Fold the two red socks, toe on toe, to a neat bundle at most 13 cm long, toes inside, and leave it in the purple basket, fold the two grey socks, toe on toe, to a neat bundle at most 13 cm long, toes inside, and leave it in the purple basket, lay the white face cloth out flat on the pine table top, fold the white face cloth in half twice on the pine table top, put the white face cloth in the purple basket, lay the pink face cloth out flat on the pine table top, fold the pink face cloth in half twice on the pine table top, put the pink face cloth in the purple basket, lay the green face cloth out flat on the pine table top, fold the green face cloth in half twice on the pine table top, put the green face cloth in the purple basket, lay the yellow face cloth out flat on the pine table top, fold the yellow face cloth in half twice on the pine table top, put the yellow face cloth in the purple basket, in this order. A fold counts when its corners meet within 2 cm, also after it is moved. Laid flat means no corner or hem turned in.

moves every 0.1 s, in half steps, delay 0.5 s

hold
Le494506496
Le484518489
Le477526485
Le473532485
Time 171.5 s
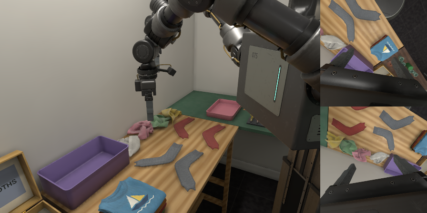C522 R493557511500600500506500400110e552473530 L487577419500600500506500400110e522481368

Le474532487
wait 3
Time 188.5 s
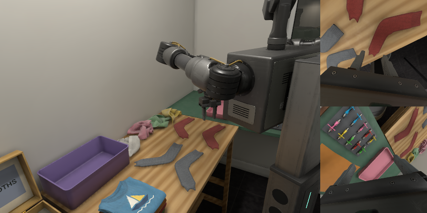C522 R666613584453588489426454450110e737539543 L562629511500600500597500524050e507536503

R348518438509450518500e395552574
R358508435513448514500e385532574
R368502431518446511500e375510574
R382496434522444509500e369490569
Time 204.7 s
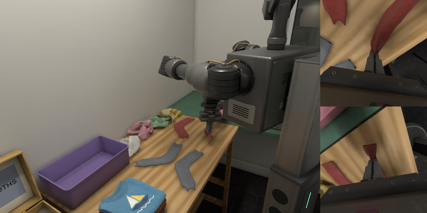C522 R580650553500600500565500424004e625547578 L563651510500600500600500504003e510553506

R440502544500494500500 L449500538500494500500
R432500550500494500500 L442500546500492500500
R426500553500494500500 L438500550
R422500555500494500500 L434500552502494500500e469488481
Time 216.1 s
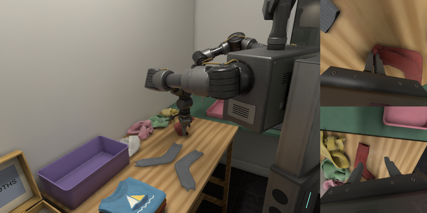C522 R557629581500600500597500476061e613535571 L530666534499600507484493599005e492566493

L497472516488506498500
L497470520486506499500
L497472522486506499500
L497476520486508499500
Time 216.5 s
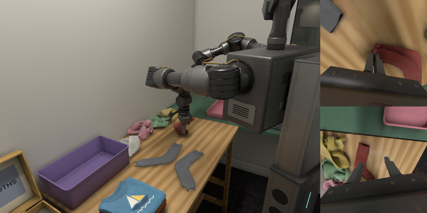C522 R557629581500600500597500476061e613535571 L529662534500600502485498599005e493563495

L495480516488508498500
hold
L498496502
hold
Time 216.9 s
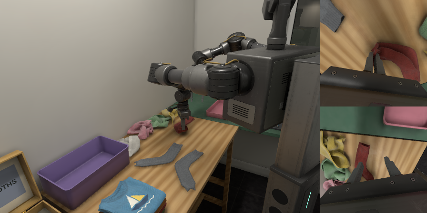C522 R557629581500600500597500476061e613535571 L529656537501600494489506599006e497559498

hold
hold
hold
hold
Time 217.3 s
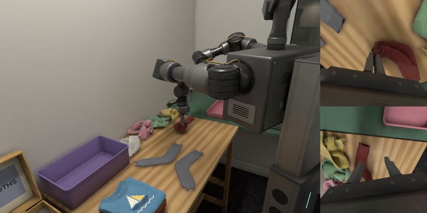C522 R557629581500600500597500476061e613535571 L528653540502599487493513599006e502556501

R500500498 L500500498
R500500494 L502498494 B502500499
R504500488 L506498488 B505500498
R507500486 L507500484 B508500498
R509500482 L509502480498500500500 B511500497
R509500476498498498500 L511502476498498500500 B512500496
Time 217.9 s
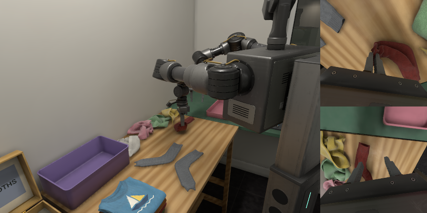C522 R557629581500600500597500476061e613535571 L528653540502599487493513599006e502556501

R509500472 L513500472e488496492 B514500495
R509500470500498500500 L513500468e486496491 B515500495
R509500470 L511498466500498500500 B515500495
R509500468500498500500 L511500466 B514500495
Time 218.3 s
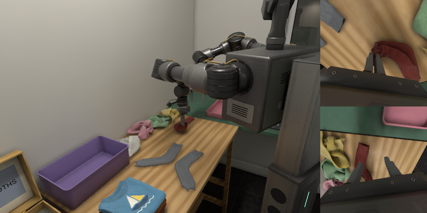C522 R557629581500600500597500476061e613534573 L529652540502599487493513599006e500556503

R507500468 L509500466 B514500495
R505498468500498500500e500492498 L509500468500498500500 B514500496
R505500474500498500500 L507500472 B512500497
R503500478 L505500476498498500500 B510500497
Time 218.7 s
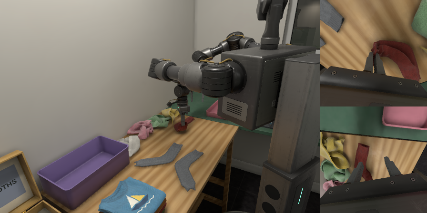C522 R558629582500600500597500475061e613534579 L529652541501599486494514599006e495556508

R503500482500498500500 L505498480 B507500497
R502498488500498500500 L503498486 B505500498
R500500492 L500500492
R496498494 L498500494500498500500
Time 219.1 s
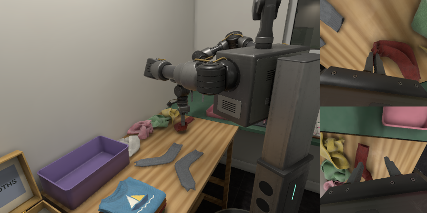C522 R558629582500600500597500475061e613533584 L529652541501599487494513599006e490557512

R496500496500498500500 L498500496
hold
R500500500
hold
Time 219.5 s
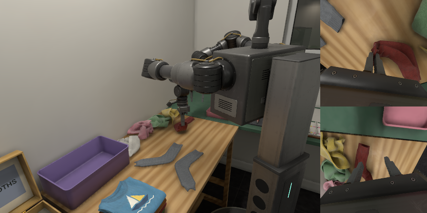C522 R558629582500600500597500476061e612533587 L529652541501599486494514599006e487557515

hold
hold
R506500506500490500497 L500498506498506500500
R511502514500482500500 L500496512496510500500e519486517
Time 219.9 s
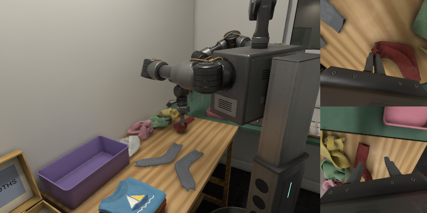C522 R557629581500600500597500476061e612533587 L528653540502599486493514599006e486557515

R519502523500476500500 L497494520494512500500e527476523
R523502527500476500497 L497494526494512502500e533474521
R525502531500474500500 L497494530494514502500e537482523
R525504531500474500500 L497494530494514502500
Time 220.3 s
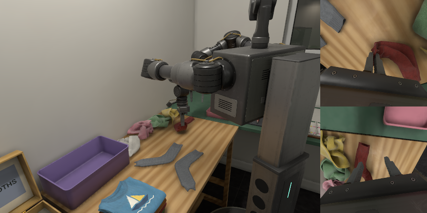C522 R557629581500600500597500477061e612533587 L528653540502599486493514599006e486557515

R523502531500476502500 L495494532494514500500
R521504527500476500500 L497498530494512500500
R517502525500474500500 L499500528494512500500
R513504520500470500497 L501502526494510500500
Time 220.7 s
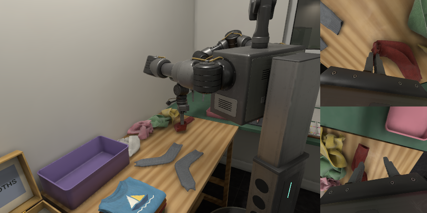C522 R560630585500600500600500491056e614532588 L528652544500598482500518598006e491553518

R513504518500468500500 L501504526494510500500
R511504516500468500500 L503508526494510500500
R511502516500468500500 L503510526494510500500
R511502516500468500500 L503510524494510500500
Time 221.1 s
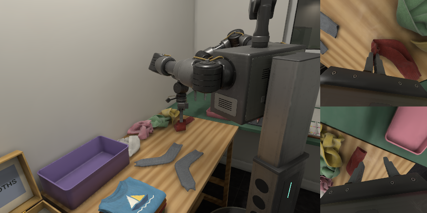C522 R565630591500600500600500508056e619531590 L527651550498598478509522597005e498552522

R509502514500468500500 L503510522494510500500
R508502512500470500500e512510504 L503510520494510500500
R506500508500472500500e510510504 L503512516
R506500506500476500497 L501516514
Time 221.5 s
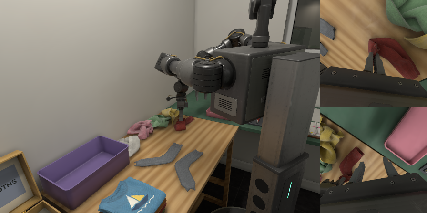C522 R567631595500600500596500529053e620530590 L528652555497596474516526595005e506553526

R502498504500478500500 L502518512500502498500
R502500502500478500500 L502522508
R502500502500478500500 L502518506500500498500
R502500502500480500500 L502514506
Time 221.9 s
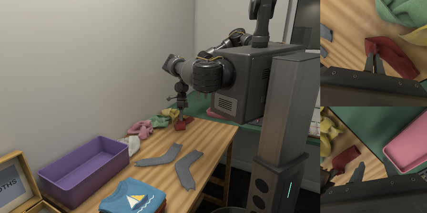C522 R569632598500600500587500549053e622530590 L528654559495595470522530593005e517556529

R502500502500488500500 L502510504
R500500500
hold
hold
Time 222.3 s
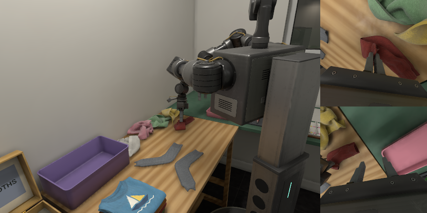C522 R570632599500600500578500562050e622531591 L529657562496595469524531592005e522560530

hold
hold
hold
hold
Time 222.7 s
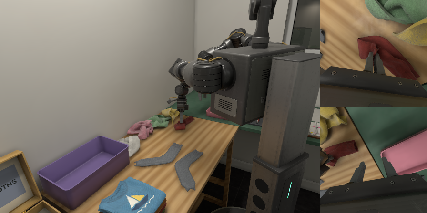C522 R570632599500600500572500569050e622530591 L529659563496595469524531592005e524563530

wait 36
L500506500502500498500
L500512502504500498500
L500518502506500498500
L502518502506500500510
L502510502504500500506
L502502504502500500517
L500498504502500500500
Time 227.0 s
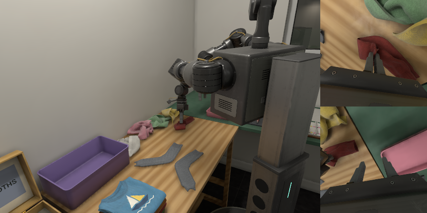C522 R570632599500600500572500569050e622530591 L529660563497595470524530592005e524563530

L500498504502500500522
L500496502504500498500
L502496502504500498511
L500496502
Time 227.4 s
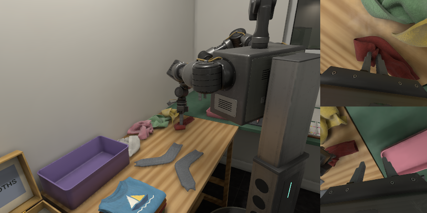C522 R570632599500600500572500569050e622530591 L529663563497596473524527593011e521564529

L502498502502500500500
hold
hold
hold
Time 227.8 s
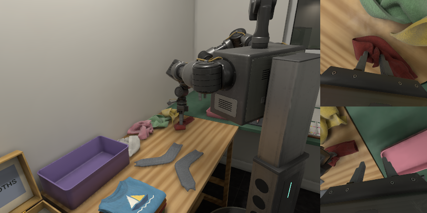C522 R570632599500600500572500569050e622530591 L529662564498597475524525594040e520563529

L498492498504500500500
L498482498508500500504
L498470496510500498500
L498464494510500498506
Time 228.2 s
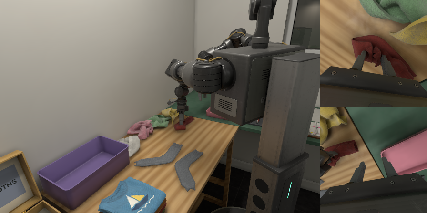C522 R570632599500600500572500569050e622530591 L529662564498597476524524594044e519563529

L500460492510500498500
L500458488510500498503
L499450472510504498500
L498442452512506498503
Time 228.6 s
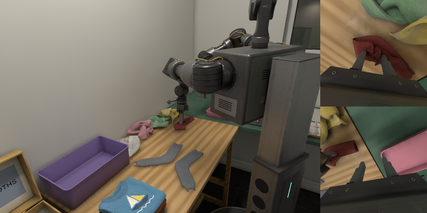C522 R570632599500600500572500569050e622530591 L529660564497598479524521595044e516561528

L498436436512508496500e420440457
L499434428512508496504
L499440430512510496500
L500450442512508498500
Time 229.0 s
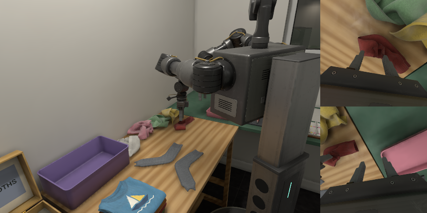C522 R570632599500600500572500569050e622530591 L529652562498599486524514596053e506554525

L501472464
L501488486502502500500
hold
hold
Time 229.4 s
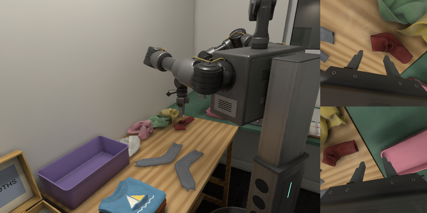C522 R570632599500600500572500569050e622530591 L529639550499600496529504596060e491543518

hold
B500500505
B500500519
R498500498500498500500 B500500537
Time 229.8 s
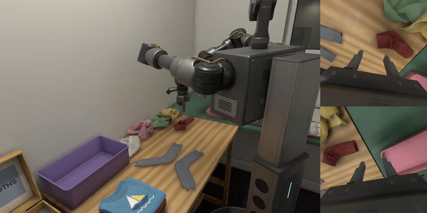C522 R570632599500600500572500569050e622530591 L529634544500600501532500595060e484538512

R494498498 L496502498 B500500551
L494502496 B500500556
R496498498 L496500496 B500500551
B500500537
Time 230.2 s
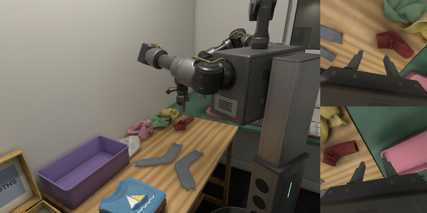C522 R569632599500600500572500570050e622530591 L528634543500600500532500595060e484538512

B500500518
R506500504500500502500 L506498504
R506502504
L502500502
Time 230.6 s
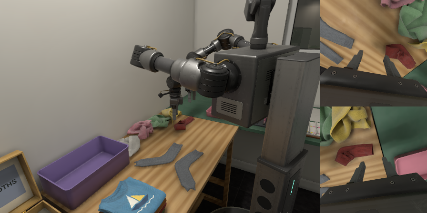C522 R547632591501600500560500580050e603530591 L515634531500600500517500599060e477538495

hold
hold
hold
hold
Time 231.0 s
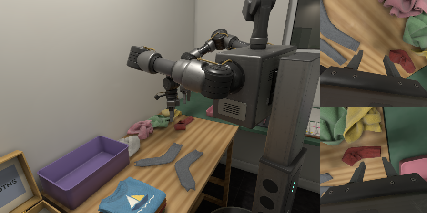C522 R541632589500600500556500583050e594530591 L512634526500600500512500599060e475538486

R504506500498504502500 L501496486500514500506
R508514498498508502500 L501494470500528500512
R512522496498510502500 L500490454500538500500
R514526495498510502500 L500488446500538500515
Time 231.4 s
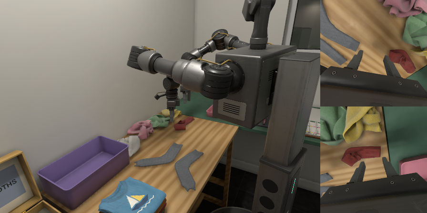C522 R541632588500600500556500583050e594530591 L512634526500600500512500599060e475538486

R516530497496510502500 L500488440500538500500
R518532497496510504500 L500488436498538500506
R518530499496510504500 L500488438498538500500
R516528497498510502500 L500488442498536500506
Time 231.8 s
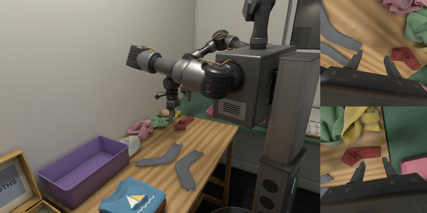C522 R542634589499600499559501581050e595531592 L512634523500600500524500597070e474537485

R514524497498510502500 L500490450500538500500
R510520496498510502500 L499492460500536500500
R506512498498506502500 L499496476500524498500e495490486
Le498494494
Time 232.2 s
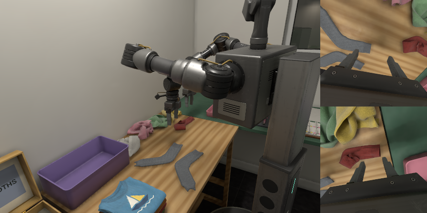C522 R545640588497600497564505577050e598536595 L512631511500600500548500588084e470535479

hold
hold
hold
R498524504500500500497
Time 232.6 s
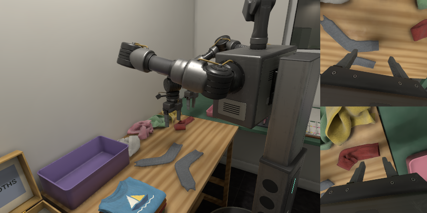C522 R548644587495600495569506572050e601540597 L512629502500600500568500573090e466533473

R496552508498500502500
R496572512
R494574512498500502496 L500500500
R496560508e496560500
R498544502e500548500
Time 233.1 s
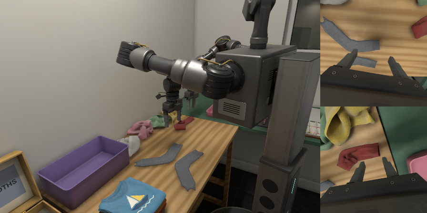C522 R548644587495600495569507572050e602540597 L512629501500600500570500572090e466532472

R500532500e502530498
R500526500
R502524500
R500518500
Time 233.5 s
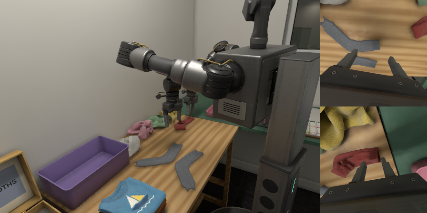C522 R547656589495600494569508572043e600550597 L512629501500600500569500572090e466532472

R500510500
hold
hold
hold
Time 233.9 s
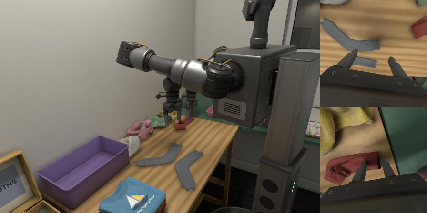C522 R547664590494600493569509572043e600557597 L512629501500600500569500572090e466532472

R498504498500500500497
R498504496
R496502496
R496502494498500500497
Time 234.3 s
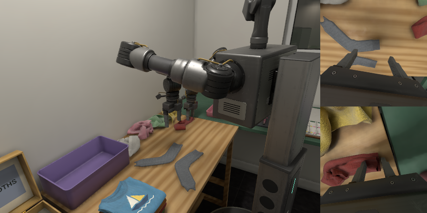C522 R547666590494600494569509572043e599559596 L512629501500600500569500572090e466532472

R494502494
R494502494500500500497
R492502492
R494502492500500500497
R494502494
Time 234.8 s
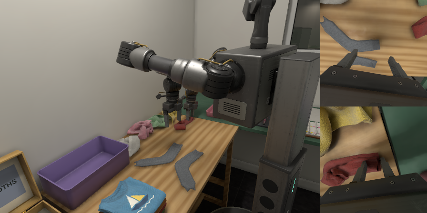C522 R546666589494600494569508572040e599559596 L512629501500600500569500572090e466532472

R496502494500500500497
R496502494
R496502494500500500497
R496502496
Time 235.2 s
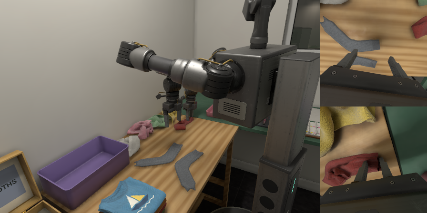C522 R545666588494600494569508572034e598559596 L512629501500600500569500572090e466532472

R498502496500500500497
R498502498
R500502498500500500497
hold
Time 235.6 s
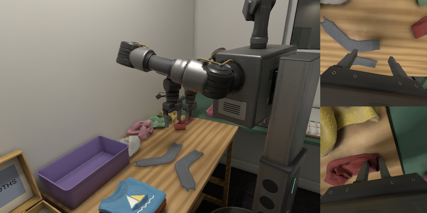C522 R544666587494600494569509572028e597559595 L512629501500600500569500572090e466532472

R500502500500500500497
hold
R502504500500500500497
hold
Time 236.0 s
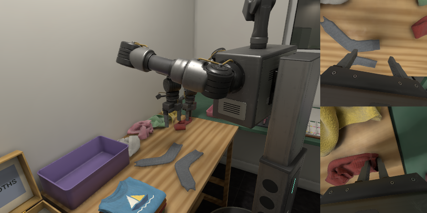C522 R544666586494600494569509572022e597559595 L512629501500600500569500572090e466532472

R502504500500500498497
hold
R502504502500500500497
R502504502500500500500
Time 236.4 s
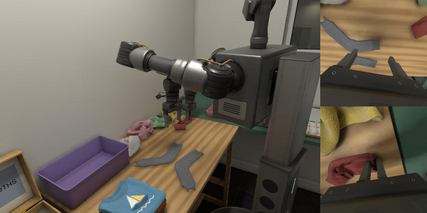C522 R543666586493600494569509572017e597559595 L512629501500600500569500572090e466532472

R502504502500500500497
hold
hold
hold
